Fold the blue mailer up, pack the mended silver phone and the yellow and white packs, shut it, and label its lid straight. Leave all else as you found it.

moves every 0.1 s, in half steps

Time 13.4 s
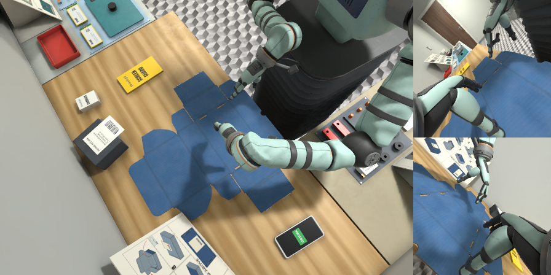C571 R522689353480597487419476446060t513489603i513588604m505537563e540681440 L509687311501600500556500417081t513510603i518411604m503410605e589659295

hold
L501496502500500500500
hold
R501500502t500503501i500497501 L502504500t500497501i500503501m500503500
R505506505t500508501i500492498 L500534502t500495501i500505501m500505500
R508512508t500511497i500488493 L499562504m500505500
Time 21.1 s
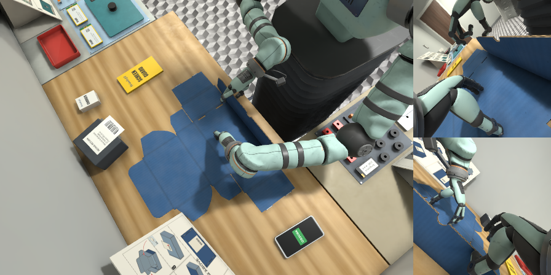C571 R511691346461589474426454451031t513509591i513569591m505537562e529677440 L508707312499600500555501417074t513505605i518418606m502418604e590666302

hold
Rt500501500 Li500499500
R496496501505496495500
R490492506513490487500 Lt500499500
R488488509519484480500
R485486511522480478500e473488500 Lt500498500
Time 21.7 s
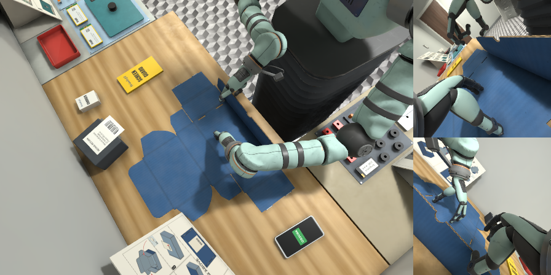C571 R510689347471594480426465442030t513510591i513569591m505537562e527676441 L508707312499600500555501417074t513505605i518418606m502418604e590665302

R485486511522480478500e472486498
R486486509522480478500 Lt500498500
R480490506519476482500
R471498501512470491500
R463504500507466496500
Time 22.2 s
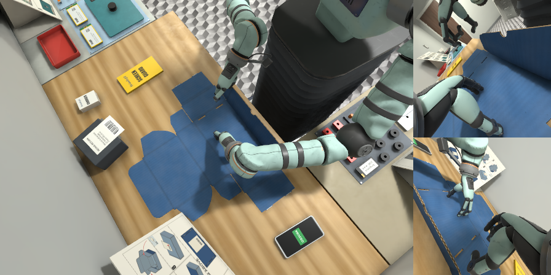C571 R505687350489599493438487422030t513510591i513569591m505537562e518672441 L508707312499600501555501417074t513505604i518418606m502417604e590665302

R459504499505466497500
R459502499505466497500
R462502497505464495500 Lt500499500
R462504497505464495500
R461504499505464497500
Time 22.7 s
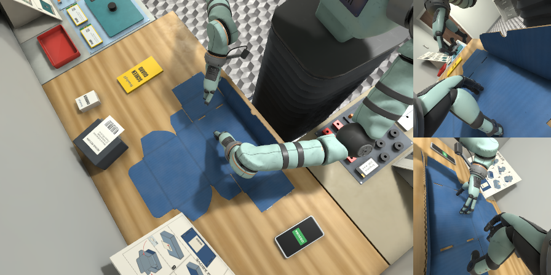C571 R495689350494600495467493406030t513510591i513569591m505537562e504661446 L508707312499600501555501417074t513505604i518418606m502417604e590665302

R461504499507464497500
R462504497507466497500
R456506494502466499500
R447514490495466503500
R437522487490468508500
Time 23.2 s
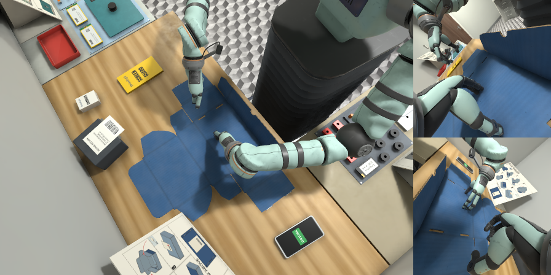C571 R485690349495600497497497400030t513510591i513569591m505537562e496652445 L508707312499600501555501417075t513505604i518418606m503417604e590665302

R432526484487470511500
R434528483487470513500
R444528483485468513500
R462530489485468511500
R481530493486468509500
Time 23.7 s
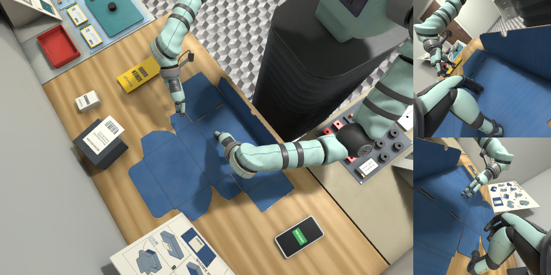C571 R468698344489598482527485405030t513510591i513569591m505537562e497652437 L508707312499600501555501417075t513505604i518418606m503418604e590665302

R495528497484468508500
R499528498484468507500
R499522498488474506500
R499510498
hold
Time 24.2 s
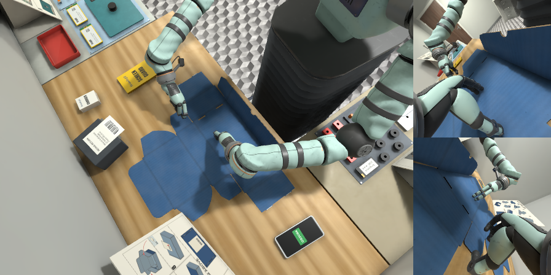C571 R467705343491594466552476418030t513510591i513569591m505537562e500654430 L508707312499600501555501417075t513505604i518418606m503418604e590665302

hold
hold
hold
R500500498
R502500499
hold
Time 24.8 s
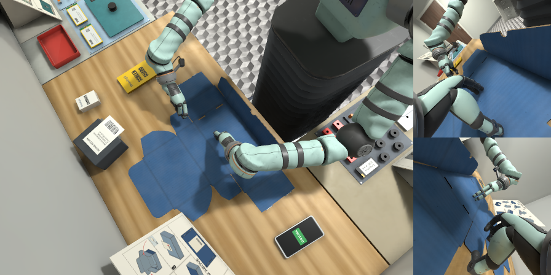C571 R467705343491594467552476418030t513510591i513569591m505537562e500654431 L508707312499600501555501417075t513505604i518418606m503418604e590665302

hold
R500514498501500502500
R501526494
R504522491502500500500
R507512489
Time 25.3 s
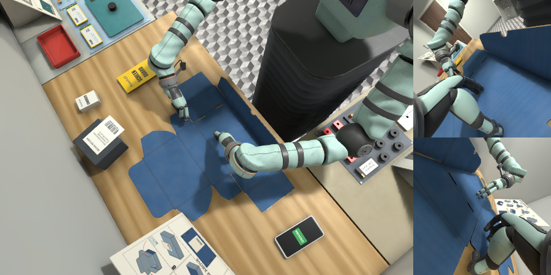C571 R468709342490594468552477418030t512510591i513569591m505537562e501654428 L508707312499600501555501417075t513505604i518418606m503418604e590665302

R509506488
R509504486498500500500t501499500
R505498489486500491500
R504494493473500483500t502500500
R503492497470500481500t502501500
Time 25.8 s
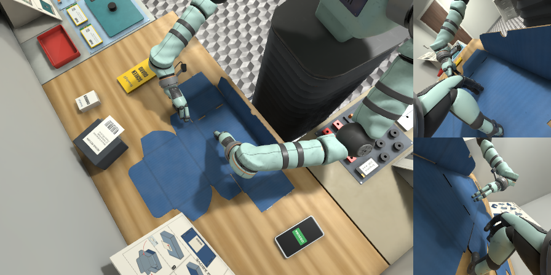C571 R469708340496590457550464421032t512508591i513569591m505537562e503655427 L508707312499600501555501417075t513506604i518419606m502418604e590665302

R503488497468498480500
R501484496466500480500
R501482496468500480500t502503499
R505480495473500483500t502504499
R506480491480500487500t502505498
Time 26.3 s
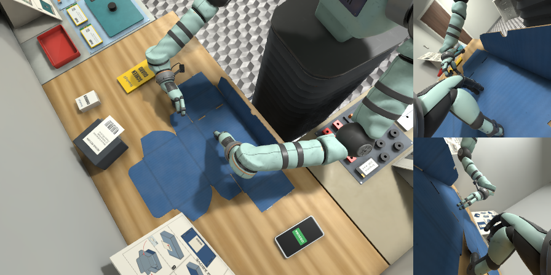C571 R468703341510575435542437434033t512507591i513569591m505537562e504655423 L508707312499600501555502417075t513506604i518419606m503418604e590666302

R507478487489500493500
R510476484t502505499
R515474479t502505499
R519472474500502498500
R520478468506506501500
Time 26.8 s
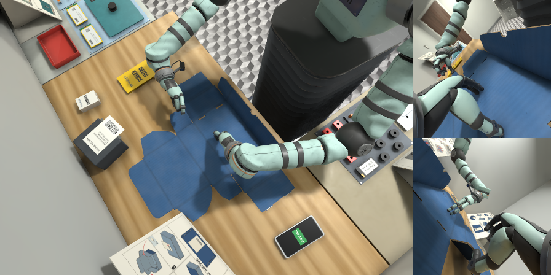C571 R470696338510575434540436434027t512513590i513569591m505537562e504657426 L508707312499600501555502417075t513506604i518419606m502418604e590665302

R521482464511510507500t502500500
R524484460515514508500e503512523
R524488458519516508500t502497501
R524494458519516508500t502496501
R522500458519516508500t502495501
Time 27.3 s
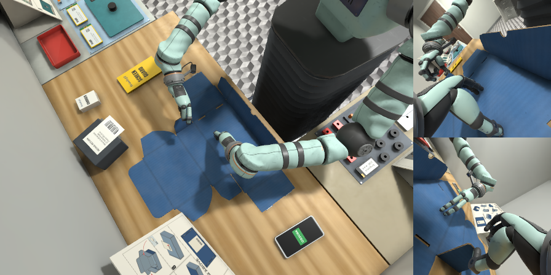C571 R475691329495585447536452420025t513515590i513569591m505537562e504658431 L508707312499600501555501417075t513506604i518419606m502418604e590665303

R523508456521518509500t502494501
R523516456523520507500t502493501
R520522459521518507500t501493501
R519520463519516507500t501496500
R516520469514516503500t500498500
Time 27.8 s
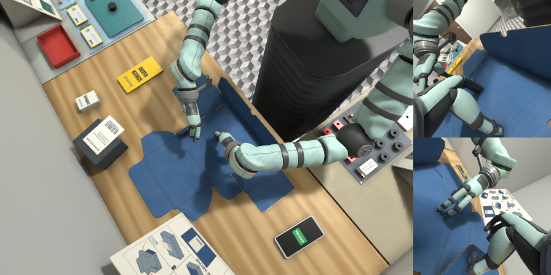C571 R480696319482593467524472407033t514507591i513569591m505537562e503654424 L508707312499600501555501417075t513505604i518418606m503418604e590665302

R512518474506514501500
R509520479500510502500t499500499
R508524483500506500500t499501499
R507524487500504500500t499502499
R507522489
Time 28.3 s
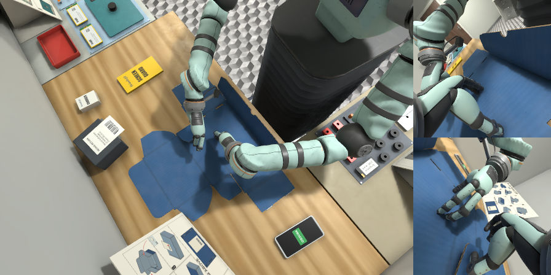C571 R483703315479593469517472405032t513508591i513569591m505537562e507655418 L508707312499600501555501417075t513505604i518418606m503418604e590665302

R506520493t500502499
R501514494
R501506496
R498496500
R493472511500496500500
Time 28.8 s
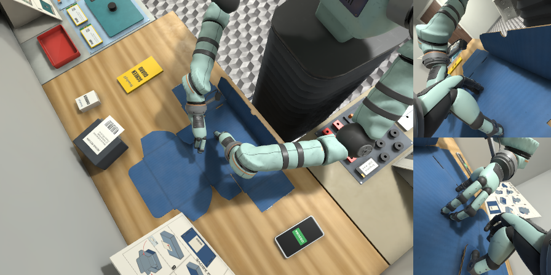C571 R483704314479593469518472406029t513510591i513569591m505537562e508656417 L508707312499600501555501417075t513505604i518418606m503418604e590665302

R484450525498492500500t499499500
R477450538492486498500
R475458544487480495500
R479472538485482494500
R483484531483484494500
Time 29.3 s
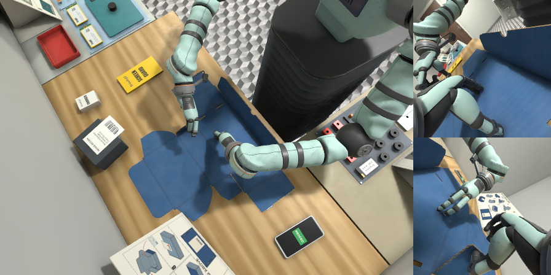C571 R478693324487590458530463412030t512510591i513569591m505537562e502655428 L508707312499600501555501417075t513505604i518418606m503418604e590665302

R485488527483486494500t501500500
R486490525485488494500
R491494514491492496500
hold
hold
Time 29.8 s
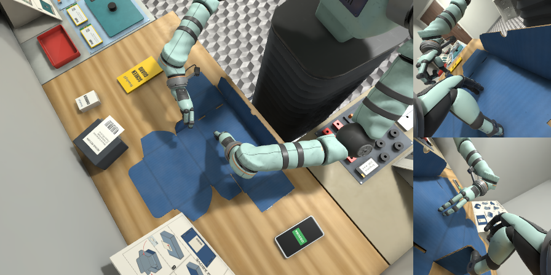C571 R476692328493586449534454418030t513510591i513569591m505537562e503657431 L508707312499600501555501417075t513505604i518418606m503418604e590665302

hold
R498474516506490501500
R502452533509478504500
R527466550502480499500
R556486560492486490500
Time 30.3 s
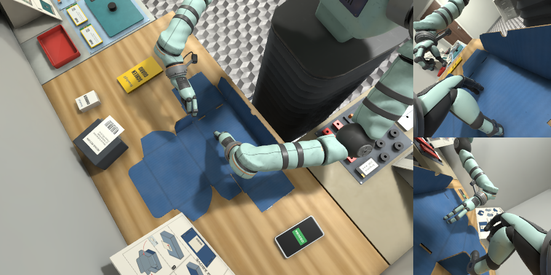C571 R480685336499587450544456422030t513510591i513569591m505537562e499655437 L508707312499600501555501417075t513505604i518418606m503418604e590665302

R570496568489490487500
R574498569489490487500
R574500569489490485500
R573500566487490485500
R573500566487488487500e543522572
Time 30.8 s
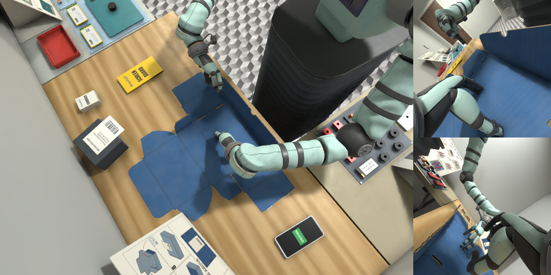C571 R501685355513580441544442431030t513510591i513569591m505537562e508664460 L508707312499600501555501417075t513505604i518418606m503418604e590665302

R573504564489488487500
R574520552493492488500
R567538536496496493500
R535548516
R499548498499498498500
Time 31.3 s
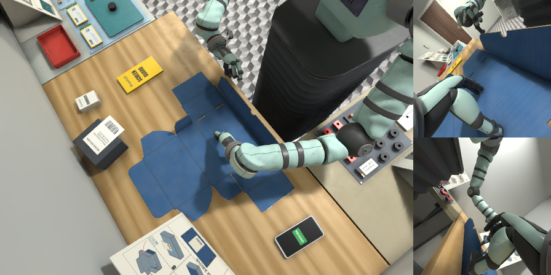C571 R515693365521575438543436437030t513510591i513569591m505537562e521670472 L508707312499600501555501417075t513505604i518418606m502418604e590665303

R476532488
R466512486
R457498480
R450490470
R450492458
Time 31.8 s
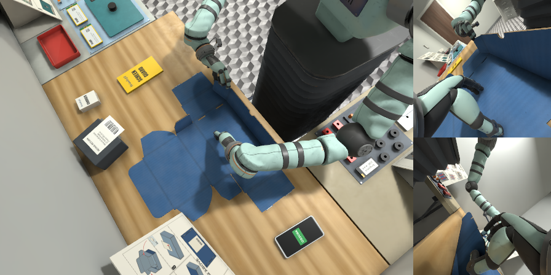C571 R505695359522575438543435437030t514510591i513569591m505537562e517670464 L508707312499600501555501417075t513505604i518418606m502418604e590665303

R457496449t499500500
R470498442502504500500
R485498439502508500500
R504498439500514502500t498501500
R518498442500518502500
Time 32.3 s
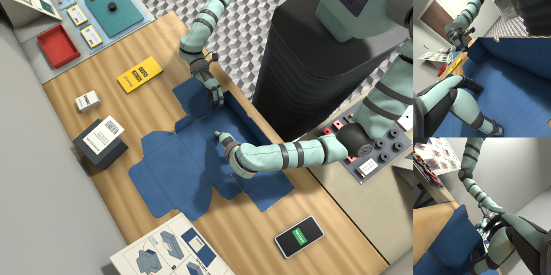C571 R501695344517575436539436434030t513510591i513569591m505537562e514670450 L508707312499600501555501417075t513505604i518418606m503418604e590665302

R535494457502518500500
R550488471500516500500
R555490486500516500500
R555496494500512500500e519512523
R546500498498506500500
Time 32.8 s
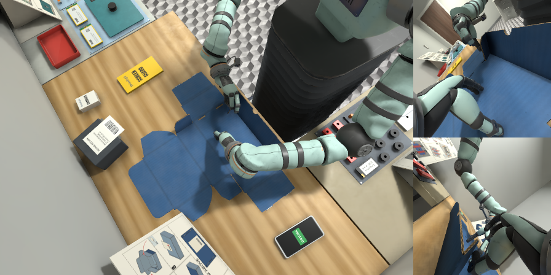C571 R514693338508576435530436429030t512510591i513569591m505537562e519673452 L508707312499600501555501417075t513505604i518418606m502418604e590665303

R533504500
R518502500500500500500
R502500500t501500500
R475486502500496500500
R453472508500492500500t501499500
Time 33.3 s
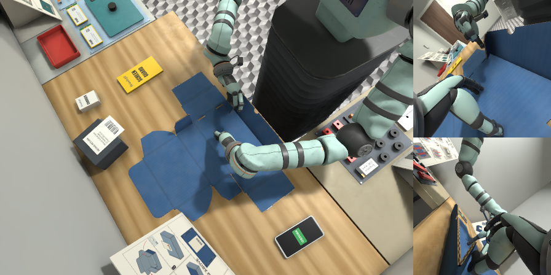C571 R514692339509575435531436430030t512510591i513569591m505537562e520673453 L508707312499600501555501417075t513505604i518418606m502418604e590666302

R450464521500486500500
R459458536500484500500
R478444540500486498500
R494440536500490498500
R501460521500494500500
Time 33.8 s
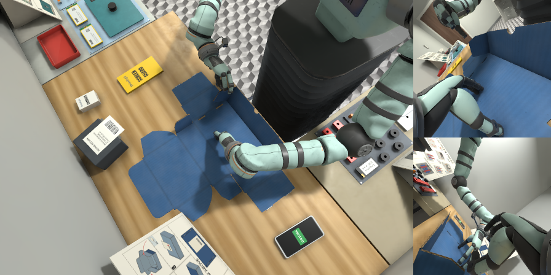C571 R507679348516575436538436434030t513510591i513569591m505537562e510666459 L508707312499600501555501417075t513505604i518418606m503418604e590666302

hold
hold
hold
hold
R468516515504498507500
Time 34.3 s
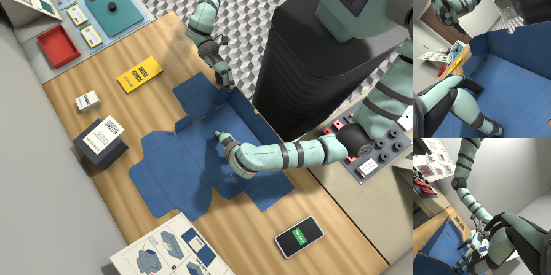C571 R507679349516576437540436434030t513510591i513569591m505537562e509665459 L508707312499600501555501417075t513505604i518418606m502418604e590666302

R437532532511498513500
R425536540513498515500
R427536540513498515500
R433540542517496514500
R439546543524496512500
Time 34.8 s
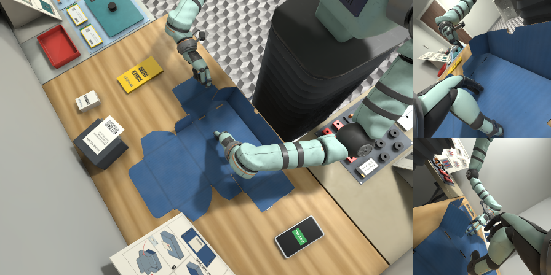C571 R487690361507585448550452428030t513510591i513569591m505537562e505661462 L508707312499600501555501417075t513505604i518418606m503418604e590666302

R445550543529496507500
R451556544532494503500
R453556544532494503500
R456550541530496505500
R472530524520496503500
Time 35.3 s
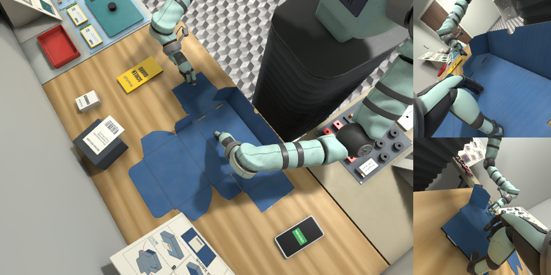C571 R474705373505596473555474420030t513510591i513569591m505537562e498654460 L508707312499600501555501417075t513505604i518418606m503418604e590666302

R490508508
hold
hold
hold
hold
R501514496501500502500
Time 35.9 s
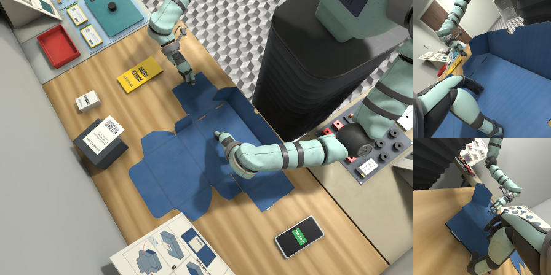C571 R474705374505596474555476420030t513510591i513569591m505537562e498654459 L508707312499600501555501417075t513505604i518418606m503418604e590666302

R502528492503500503500
R504522491
R507510489
R509504488
R509504486499500498500
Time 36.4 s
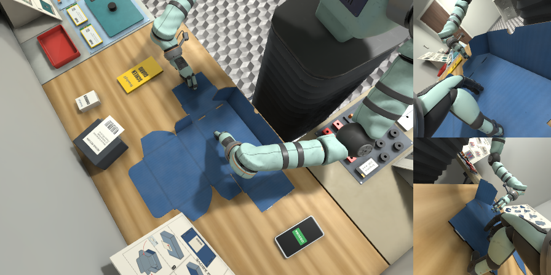C571 R475709372504597476556478420030t512510591i513569591m505537562e499655456 L508707312499600501555501417075t513505604i518418606m502418604e590665302

R505500489486500491500
R502494492475500484500t501501500
R501492494470500479500
R503488495468500478500t501503499
R503484497466500478500t500504499
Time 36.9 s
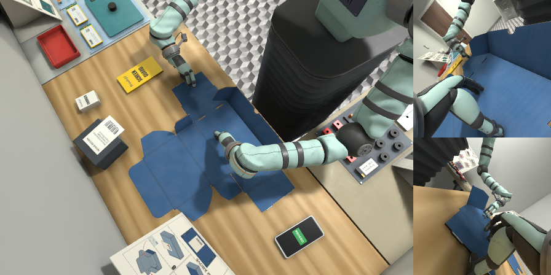C571 R476707371517589457551455427033t513507591i513569591m505537562e502659455 L508707312499600501555502417075t513506604i518419606m503418604e590666302

R503480495468500478500
R504478493474500481500t500505499
R507478489480500487500t500506499
R507478487489500493500
R510476482e507508497
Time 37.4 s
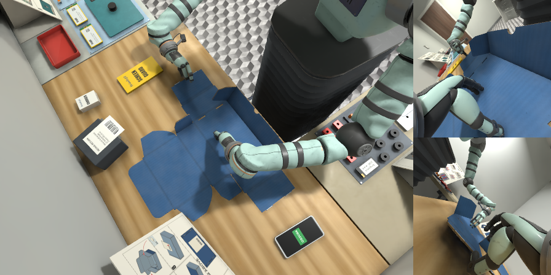C571 R476701371528576441543435437030t513510591i513569591m505537562e504661453 L508707312499600501555502417075t513506604i518419606m503418604e590666302

R513472478t501504499
R517470473498500500500
R517476471501502504500
R516484475506504508500
R500496498518500510500t499500500
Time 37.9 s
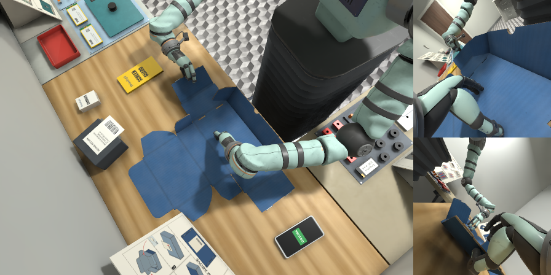C571 R479694366524578442545439435027t514513590i513569591m505537562e505662456 L508707312499600501555502417075t513506604i518419606m503418604e590666302

R485514521528498513500t499499500
R480538526531498517500t499498500
R485556521530498519500t500498500
R492552508529500517500t500498500
R500540498525500516500
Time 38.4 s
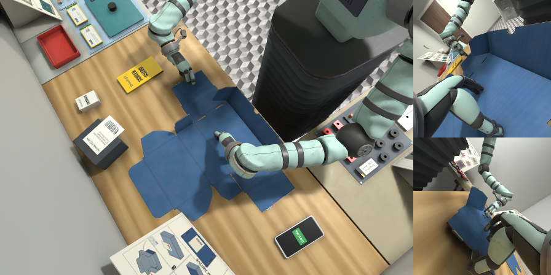C571 R475706372511593466553465423029t513511590i513569591m505537562e501658457 L508707312499600501555501417075t513505604i518418606m503418604e590666302

R507524487520500513500
R511512480512500509500t500499500
R508504485507500506500
R503500495
hold
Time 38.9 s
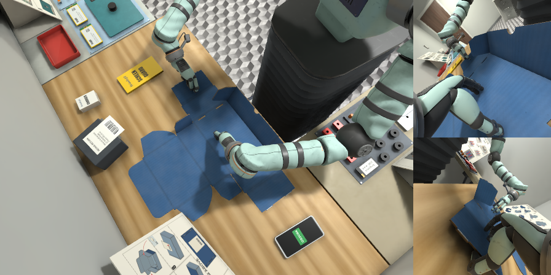C571 R477709370504597476556478420030t513510591i513569591m505537562e500657455 L508707312499600501555501417075t513506604i518418606m503418604e590666302

hold
R503496495495500495500
R507488489491500494500
R504476491493500496500
R504466493
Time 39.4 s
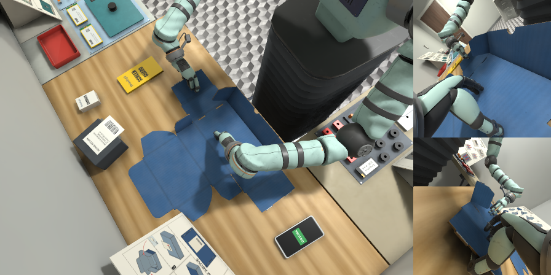C571 R478707368506596472555473421030t513510591i513569591m505537562e501658455 L508707312499600501555501417075t513506604i518418606m503418604e590666302

R504456493
R505446489500502502500
R510440482497502503500
R516438475494502507500
R520440468491504510500
